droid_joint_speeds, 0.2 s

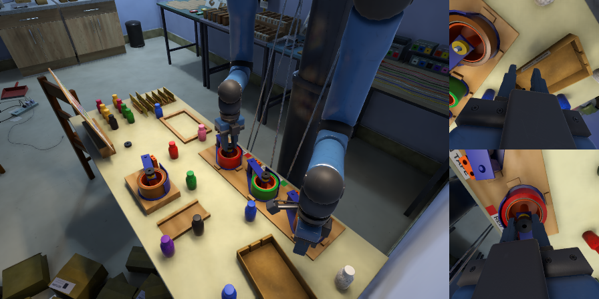R joints -42 -23 129 0 -106 -38, 236 -76 82, 0 0 -100, 98 -19 0, 29. L joints 26 -8 119 0 -110 94, 346 345 91, 0 0 -100, 87 50 0, 29. Torso joints 748. Base. Camera 701 482 694, -47 -59 -66, -78 62 0

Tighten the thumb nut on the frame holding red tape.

[-0.01, 0.00, 0.00, -0.01, 0.01, 1.96, 1.00, 0.00, 0.00, 0.00, 0.00, 0.00, 0.00, 0.69, 0.000, 0.000, 0.000, 0.00]
